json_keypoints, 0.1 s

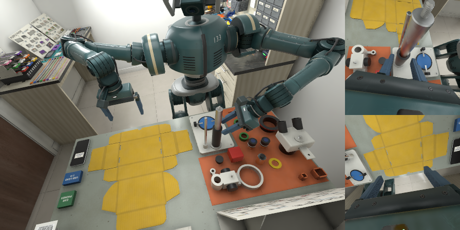R 320 -358 246, 0 0 -100, 0 -100 0, 110. L 402 6 150, -17 -68 -71, -97 24 1, 45. Base. Camera 775 -187 667, -69 0 -73, 15 98 -14
{"right": {"points": [319.9, -358.1, 365.7, 319.8, -293.1, 245.7, 319.9, -423.1, 245.7]}, "left": {"points": [422.5, 88.0, 235.6, 370.4, 14.0, 150.5, 433.0, -1.5, 150.1]}, "base": [0.0, 0.0, 0.000]}

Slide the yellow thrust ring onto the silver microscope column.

{"right": {"points": [319.8, -358.1, 365.9, 319.8, -293.1, 245.9, 319.9, -423.1, 245.9]}, "left": {"points": [425.9, 103.4, 247.9, 381.8, 27.5, 160.0, 446.0, 22.7, 155.6]}, "base": [0.1, 0.0, 0.000]}
